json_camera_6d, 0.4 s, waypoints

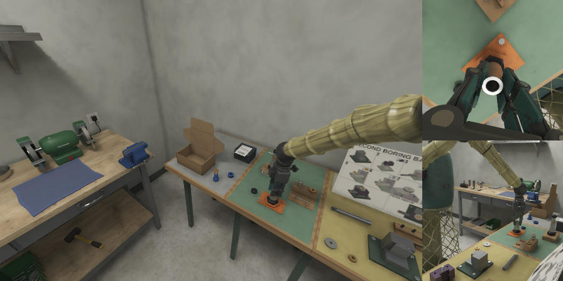R 315 244 819, -1 85 52, -8 52 -85, 27. Camera 723, 0 -85 -52
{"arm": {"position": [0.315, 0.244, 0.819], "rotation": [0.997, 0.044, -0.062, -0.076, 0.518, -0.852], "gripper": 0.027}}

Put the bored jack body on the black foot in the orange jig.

{"arm": {"position": [0.316, 0.245, 0.820], "rotation": [0.998, 0.039, -0.055, -0.067, 0.519, -0.852], "gripper": 0.044}}
